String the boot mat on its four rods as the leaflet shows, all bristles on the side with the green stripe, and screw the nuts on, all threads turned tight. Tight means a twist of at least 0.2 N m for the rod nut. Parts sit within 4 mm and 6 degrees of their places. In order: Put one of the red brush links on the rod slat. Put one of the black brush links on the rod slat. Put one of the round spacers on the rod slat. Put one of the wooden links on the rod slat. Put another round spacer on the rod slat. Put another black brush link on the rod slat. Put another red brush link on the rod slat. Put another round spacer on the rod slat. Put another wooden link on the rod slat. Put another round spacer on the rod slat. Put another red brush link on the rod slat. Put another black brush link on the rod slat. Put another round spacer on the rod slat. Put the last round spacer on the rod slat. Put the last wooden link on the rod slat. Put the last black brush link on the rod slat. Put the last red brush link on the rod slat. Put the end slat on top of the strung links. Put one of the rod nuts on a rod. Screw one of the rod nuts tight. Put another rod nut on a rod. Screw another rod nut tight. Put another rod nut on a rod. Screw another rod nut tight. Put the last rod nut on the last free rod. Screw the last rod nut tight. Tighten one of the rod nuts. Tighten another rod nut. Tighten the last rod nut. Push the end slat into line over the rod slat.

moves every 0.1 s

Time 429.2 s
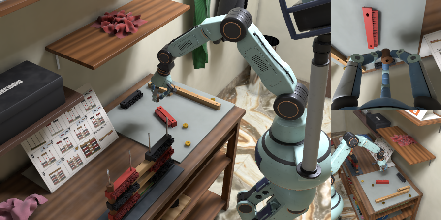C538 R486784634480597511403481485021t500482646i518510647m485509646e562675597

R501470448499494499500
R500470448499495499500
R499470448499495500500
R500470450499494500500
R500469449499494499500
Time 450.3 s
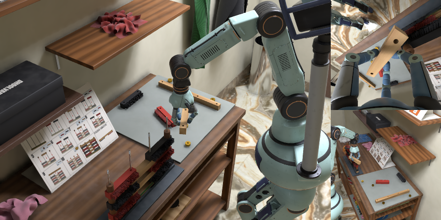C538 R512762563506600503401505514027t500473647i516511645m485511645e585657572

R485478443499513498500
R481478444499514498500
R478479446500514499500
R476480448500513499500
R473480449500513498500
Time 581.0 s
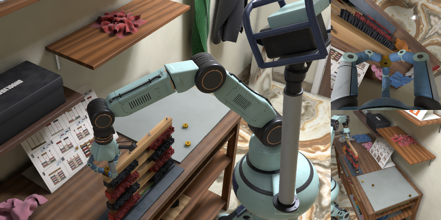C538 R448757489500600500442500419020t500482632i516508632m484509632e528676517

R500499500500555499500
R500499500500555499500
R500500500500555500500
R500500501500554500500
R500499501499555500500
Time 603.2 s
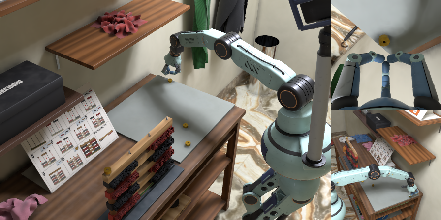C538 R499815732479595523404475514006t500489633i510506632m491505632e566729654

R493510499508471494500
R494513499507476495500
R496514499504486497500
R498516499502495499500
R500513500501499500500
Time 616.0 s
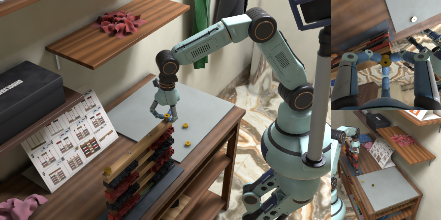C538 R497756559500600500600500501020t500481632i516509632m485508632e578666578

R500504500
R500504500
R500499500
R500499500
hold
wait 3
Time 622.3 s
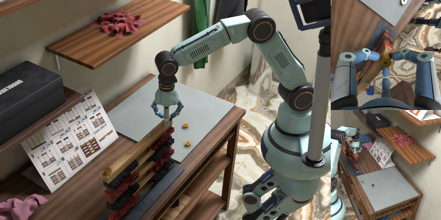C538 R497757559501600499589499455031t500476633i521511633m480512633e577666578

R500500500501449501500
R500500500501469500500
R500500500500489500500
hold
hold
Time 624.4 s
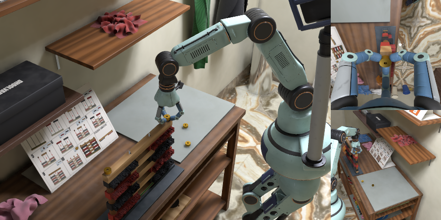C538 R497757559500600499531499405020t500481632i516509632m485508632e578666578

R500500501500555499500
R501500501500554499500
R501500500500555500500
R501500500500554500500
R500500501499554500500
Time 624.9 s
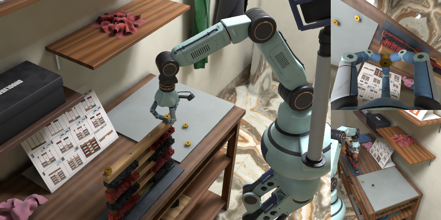C538 R497757559500600500442500419020t500481632i516509632m485509632e578666578

R500500501499555500500
R501500500500555499500
R501500500500555499500
R500500500500554500500
R500500500500554500500
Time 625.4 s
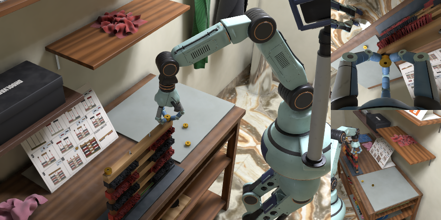C538 R497757559500600501402500520020t500481632i516509632m486508632e578666578

R500500500499555500500m505494496
R500500500499555500500
R500500499500555500500
R500500499500554500500
R500500499500555500500
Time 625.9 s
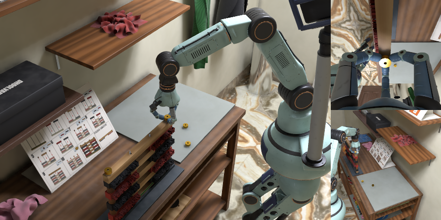C538 R497757559500600501458499591020t500481632i515509632m485508632e578666578

R499500499500555499500
R499500499500554499500
R499500499500554500500
R499500499500554500500t500504498i495497497m505496496
R500500498500555500500t500501499i498499499m502498499
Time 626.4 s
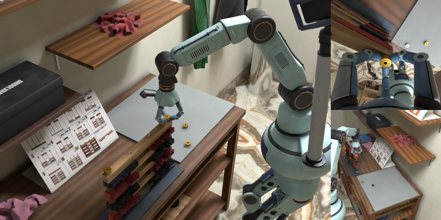C538 R497757559501600500566499575020t500481632i516509632m485508632e577666578

R500500498500551500500t500499500i501500500m499500500
R499500499500531500500t500497500i502501500m497501500
R499500500500507500500t500495500i503502500m496502500
R500500500500479500500t500496500
R500500500500456501500t500498500m498501500
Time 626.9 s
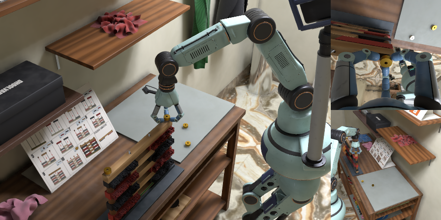C538 R497757559501600500576499565029t500476632i519511633m481510632e577666578

R500500500500447501500i502501500m498501500
R500499500500445500500
R500499500500445500500m499501500
R500500500500445500500
R500500500500445501500t500500501
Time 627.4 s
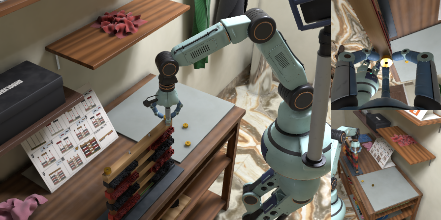C538 R497757559500600500482500598031t500476632i521512633m480511632e578666578

R500500500500445501500
R500500500501445500500
R500500500501446500500
R500500500500446500500
R500500500500446500500
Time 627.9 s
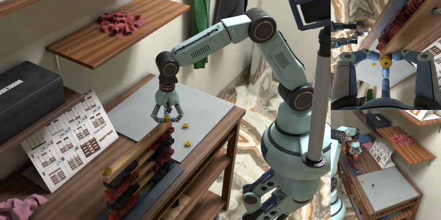C538 R497757559500600500406500534031t500476633i521512633m480511632e578666578

R500500500500446500500
R500500500500445500500
R500500500500445500500
R500500500500446501500
R500500500500445501500
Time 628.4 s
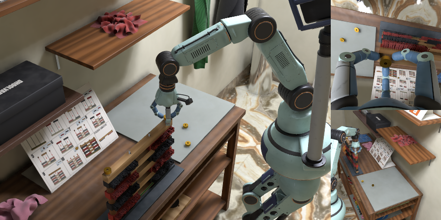C538 R497757559499600500424499435031t500476633i521512633m480511632e578666578

R500500500500446500500
R500500500500446500500
R500500500501446500500
R500500500501446501500
R500500500500446501500
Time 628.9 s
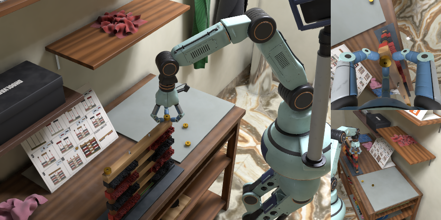C538 R497757559500600500517500401031t500476633i521512633m480511632e578666578

R500500500500445500500
R500500500500446500500
R500500500500444500500
R500500500500445501500t500505500i496497500m504498500
R500500500500446501500
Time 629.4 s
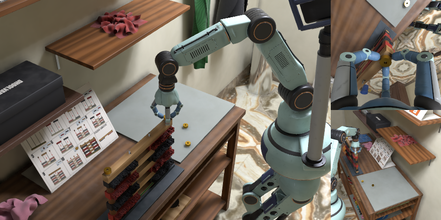C538 R497757559500600499594499465027t500478633i519511633m481511632e577666578

R500500500501449501500t500505500i496497500m504498500
R500500500501468500500t500504500i495498500m504498500
R500500500500489500500t500499500i499500500m504498501
Rt500500499i498499499m502499499
Rt500502497i495497496m505497496
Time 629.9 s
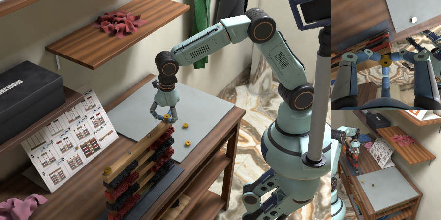C538 R497757559500600500600500503022t500480633i517509633m484509633e577666578

Rt500506496i492496494m507497494
R500500499500504500500
R500500499500523500500i493496496
R500499500500544500500m506496496
R500499500500553500500t500503499i493498497m505496497
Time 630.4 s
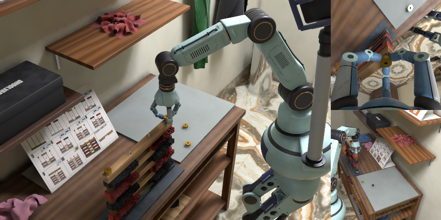C538 R497757559500600500591500458020t500481632i517508632m485509632e577666578

R500500500500554499500t500504498i492498496m505496496
R500500500499554499500
R500500500499554500500m506496496
R500500500500554500500
R500500499500554499500
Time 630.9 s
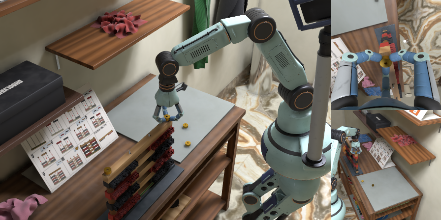C538 R497757559500600499521500402020t500481632i516508632m485509632e578666578

R500500499500555499500
R500500500500554500500
R500500500500555500500
R500500500500555500500
R500500500499555500500
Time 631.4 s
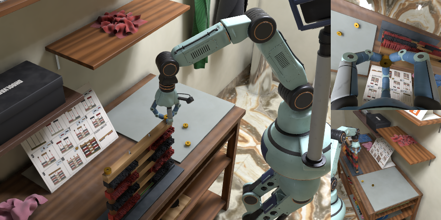C538 R497757559499600500420499441020t500481632i516508632m485509632e578666578

R501500500499554499500
R500500500500555499500
R500500500500554500500
R500500500500555500500
R500500499500555500500
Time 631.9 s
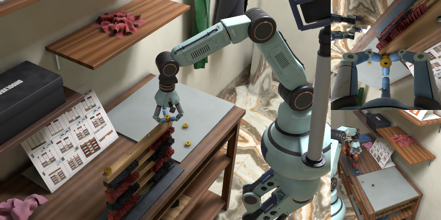C538 R497757559500600500408500540020t500482632i516508632m485509632e578666578

R500500499500555500500
R500500500499555500500
R500500500499555500500m506495496
R500500500500554500500
R500500500500554499500
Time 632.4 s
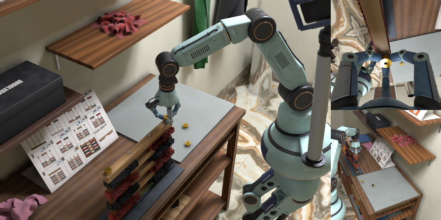C538 R497757559500600501488499599020t500482632i516508632m484509632e578666578

R500500499500554499500
R500500499500554500500
R500500500500555500500t500503499i495498498m505496497
R500500500500556500500t500501500i498499499m502499499
R500500499500552500500t500499500i501500500m499500500
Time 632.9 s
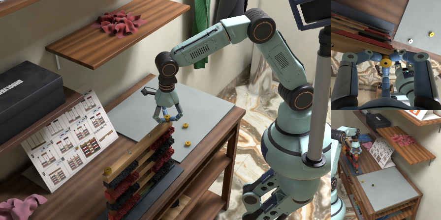C538 R497757559500600500580500560021t500481632i516508632m484509632e577666578

R500500499500531500500t500497500i503502500m497501500
R500500500500506500500t500495500i503502500m496502500
R500500500500478500500
R500500500500456500500t500498500m498501500
R500500500500448500500i501501500m499501500
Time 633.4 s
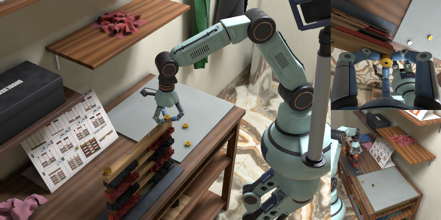C538 R497757559501600500560500580029t500476632i520510632m480511632e577666578

R500500500500446501500i501501500
R500499500500446501500i501501500
R500499500501445500500
R500500500501446500500i500501500
R500500500500445500500
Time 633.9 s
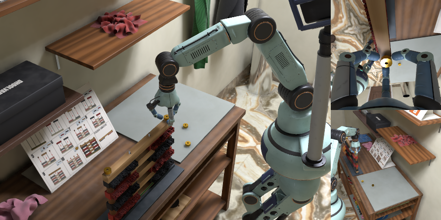C538 R497757559500600501462499593031t500477632i521511633m480512632e577666578

R500500500500446500500
R500500500500445500500
R500500500500445500500
R500500500500446500500
R500500500500445500500
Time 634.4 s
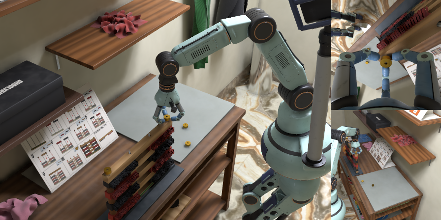C538 R497757559500600500401500514031t500477632i520512633m480512632e578666578

R500500500500446501500
R500500500500445501500
R500500500500446500500
R500500500500445500500
R500500500500446500500
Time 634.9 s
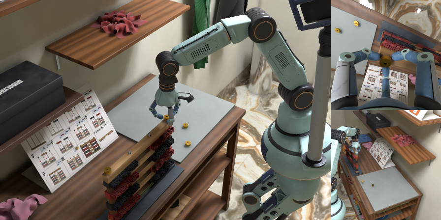C538 R497757559500600499431499428030t500477632i520512633m480512632e578666578

R500500500501446500500
R500500500501446501500
R500500500500445501500
R500500500500446500500
R500500500500446500500
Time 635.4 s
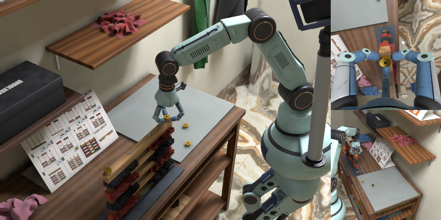C538 R497757559500600499527499404030t500477632i520512633m480512632e577666578

R500500500500445500500
R500500500500445501500
R500500500500446501500t500505500i496498500m504498500
R500500500501445501500
R500500500501449500500i496498500
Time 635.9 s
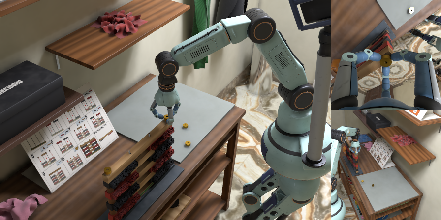C538 R497757559500600500599500485024t500480632i518510633m483510632e577666578

R500500500500469500500t500499500i496497500m504498500
R500500500500489500500i496497500m500500501
Rt500501499i498499498m501499499
Rt500504498i495497496m504498497
R500501500500505500500m505497496
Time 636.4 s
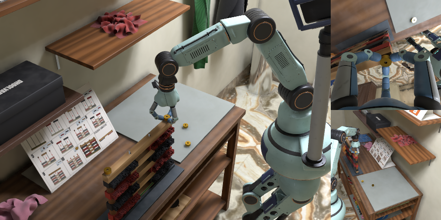C538 R497757559501600500600499502021t500481632i516509632m484509632e577666578

R500500500500524500500m505498497
R500500500500544500500m504498498
R500500500500553500500i495498497
R500500500499554500500t500504498i494497496m505497497
R500500500499555500500i493497496
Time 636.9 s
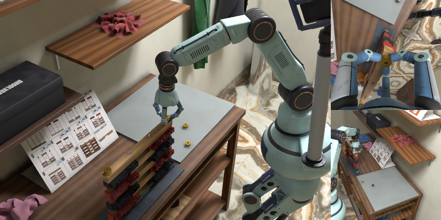C538 R497757559500600500574500433021t500481632i516509632m485509632e577666578

R500500500500554499500m506497497
R501500500500554499500t500504498
R501500500500555500500
R500500500500554500500
R500500500499554499500
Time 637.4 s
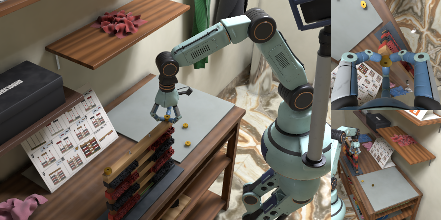C538 R497757559500600500480500402020t500481632i516509632m485509632e578666578

R500500500499555499500
R500500500500554500500
R500500500500555500500
R500500500500554500500
R500500500500554499500
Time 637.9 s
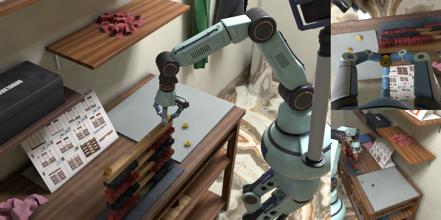C538 R497757559499600500405499468020t500481632i516509632m485509632e578666578

R500500499499556499500
R500500499499555500500
R500500500500554500500
R500500499500554500500
R500500499500555500500
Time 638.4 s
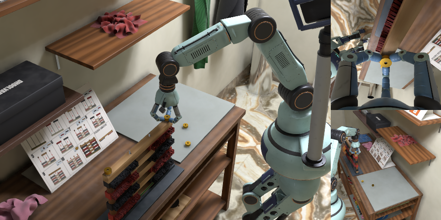C538 R497757559499600500432499573020t500481632i516509632m485509632e578666578

R500500499500554500500
R499500499500555499500
R499500499500555499500
R500500500500555500500
R500500499500555500500
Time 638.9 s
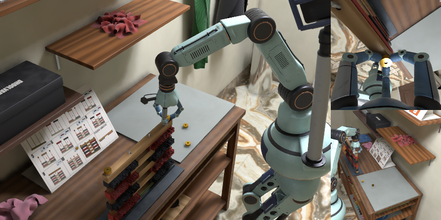C538 R497757559500600501529499596020t500481632i516509632m485509632e577666578

R500500499500555500500t500503498i495498497m504497497
R500500500500555500500t500501499i498499499m502499499
R500500500500550500500t500499500i501500500m499500500
R500500500500531500500t500497500i502502500m497502500
R500500500500507500500t500496500i503502500m496502500
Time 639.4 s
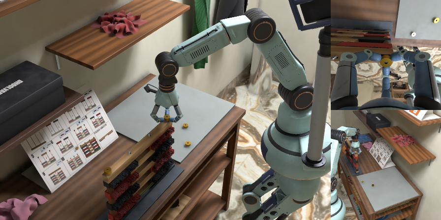C538 R497757559500600500589500546024t500479632i518510632m483510632e577666578

R500500500500478500500
R500500500500455500500
R500500500500446500500i501501500m498501500
R500500500500446501500t500500501
R500500500500445501500m499500501
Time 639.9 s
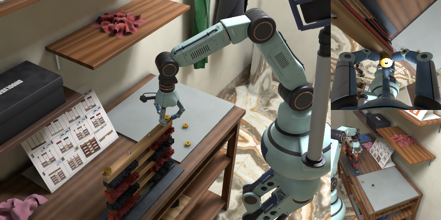C538 R497757559500600500523500597030t500477632i520512632m480512632e577666578

R500500500500445500500
R500500500500444500500
R500500500500445501500t500499500
R500500500500444501500
R500500500501445500500
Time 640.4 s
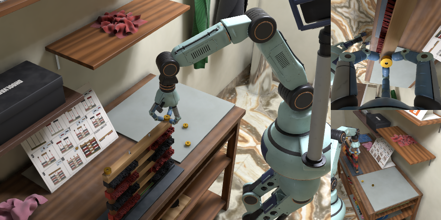C538 R497757559499600500426499567031t500476633i520512632m480512633e578666578

R500500500501445500500
R500500500500445500500
R500500500500445500500
R500500500500444500500
R500500500500445500500
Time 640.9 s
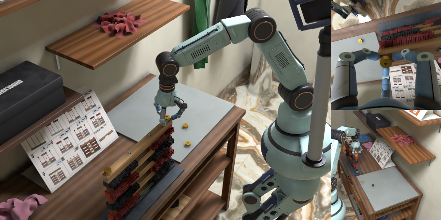C538 R497757559500600500405500469031t500476633i520512632m480512633e578666578

R500500500500445501500
R500500500500444501500
R500500500501444500500
R500500500501446500500
R500500500500445500500
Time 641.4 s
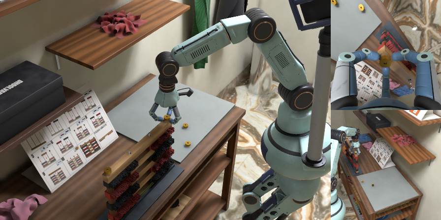C538 R497757559500600500481500402031t500476633i520512632m480512633e578666578

R500500500500445500500
R500500500500445501500
R500500500500444501500
R500500500500445500500t500505500i496498500m505497500
R500500500501444500500
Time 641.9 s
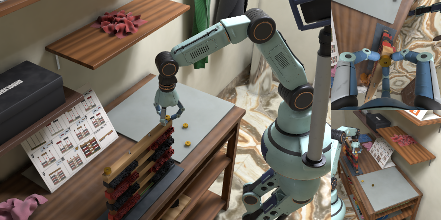C538 R497757559501600500576499435027t500478633i519511632m482511633e577666578

R500500500500449501500t500505500i496498500
R500500500500468501500t500504500i496497500m505497500
R500500500500488500500t500499500i500499500m505497500
Rt500500498i498498498m504498497
Rt500503497i495497496m506497495
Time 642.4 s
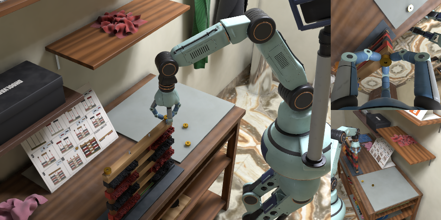C538 R497757559501600500595499470022t500479633i517509633m485508633e577666578

hold
R500500500500505500500t500505498i493497496m506497496
R500500500500525500500t500509495i488494492m511494492
R500499500500545500500t500512493i483491488m516492488
R500499500500555500500m516491488
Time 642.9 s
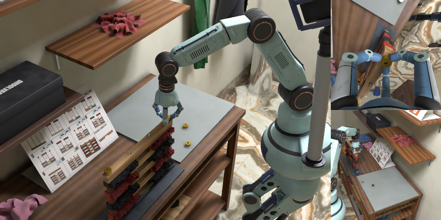C538 R497758559500600500571500430019t500482632i516508632m486508632e577666578

R500499500500557500500t500512493i483492488m517490487
R500499500500557499500t500513491i480491485m518489484
R501499500499557499500t500515490i478490483m520487482
R500499500500558500500t500515489i477490482m521487481
R500499500500557500500t500515490
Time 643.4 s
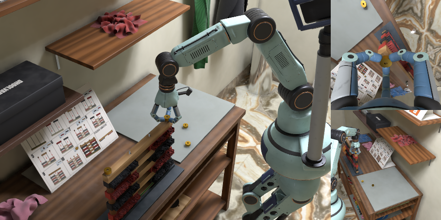C538 R497758559500600500470500405018t500482631i516507631m486509632e577666578

R500499500500556500500
R500499500499556499500
R501499500499557499500
R501499500500555500500
R500499500500544500500i477492482m520485481
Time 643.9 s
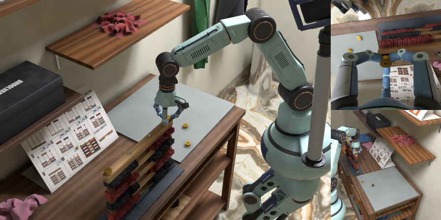C538 R497758559499600500403499477018t500483631i516506631m487510631e578666578

R500499500500534500500
R500499500500529500500
R500499500500527500500i476494482
R500499500499527500500
R501499500499527500500
